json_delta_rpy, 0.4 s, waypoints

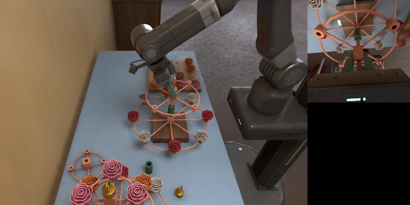R 466 51 217, -46 0 -89, -1 -100 0, 25. Base. Camera 571 662 727, -4 -73 -68, -100 4 2

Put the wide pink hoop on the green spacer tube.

{"arm": {"position": {"x": -0.3, "y": -0.8, "z": -43.5}, "rotation": {"roll": 0.0, "pitch": -0.2, "yaw": 0.0}, "grip": 0.19}, "base": {"forward": 0.0, "left": -0.2, "turn_left": 0.0}}
